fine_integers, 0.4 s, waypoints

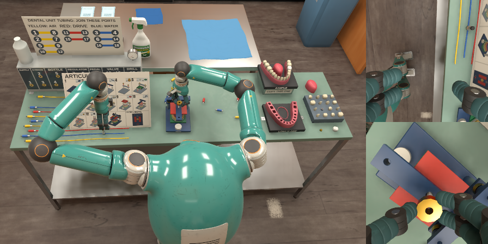R 478 -18 144, 0 -1 -100, 81 58 0, 19, tips 0 -18 145, 12 17 146, -12 19 146. L 287 334 310, 0 0 -100, 99 -13 0, 53, tips 0 36 145, 12 -34 147, -12 -35 147. Base. Camera -533 209 1387, 57 -15 -81, -17 -98 6
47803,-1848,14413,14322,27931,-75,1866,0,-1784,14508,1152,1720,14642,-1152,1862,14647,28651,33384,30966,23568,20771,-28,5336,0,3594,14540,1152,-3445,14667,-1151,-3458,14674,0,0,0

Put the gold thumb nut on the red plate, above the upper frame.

47790,-1632,13641,12832,28645,-75,386,0,-1299,14318,1151,1414,14538,-1152,1354,14538,28652,33390,30961,23568,20770,-32,5333,0,3620,14544,1151,-3473,14671,-1151,-3462,14685,23,18,0
